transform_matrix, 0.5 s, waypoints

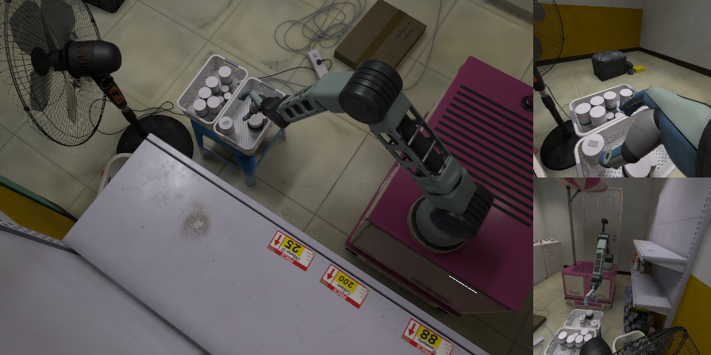R 271 -819 641, 43 -47 -77, -74 -67 -1, 66, tips 13 0 104, 20 79 105, 5 79 105, -8 34 56, -18 33 50. Camera 788 -322 2000, -24 -20 -95, -56 83 -3
matrix: 0.510 -0.744 0.432 0.271 -0.576 -0.669 -0.471 -0.819 0.639 -0.009 -0.769 0.641; gripper: 0.066; thumb: 0.013 0.000 0.104; index: 0.020 0.079 0.105; middle: 0.005 0.079 0.105; ring: -0.008 0.034 0.056; little: -0.018 0.033 0.050

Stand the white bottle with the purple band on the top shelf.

matrix: 0.534 -0.716 0.449 0.298 -0.556 -0.698 -0.451 -0.855 0.636 -0.008 -0.771 0.549; gripper: 0.067; middle: 0.006 0.079 0.105; ring: -0.009 0.034 0.055; little: -0.018 0.033 0.051
